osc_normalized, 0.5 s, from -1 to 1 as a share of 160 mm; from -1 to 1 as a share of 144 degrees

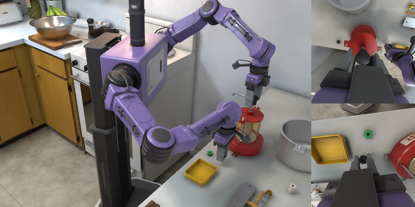R 460 -134 863, 0 0 -100, 27 96 0, 24. L 537 19 1056, 0 0 -100, -35 -94 0, 64. Base. Camera 528 -1101 1662, -29 81 -51, 94 34 0

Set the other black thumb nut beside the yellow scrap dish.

[-0.004, -0.001, -0.120, 0.000, 0.000, -0.007, 1.00, 0.000, 0.000, 0.000, 0.000, 0.000, 0.000, -0.37, 0.000, 0.000, 0.000]
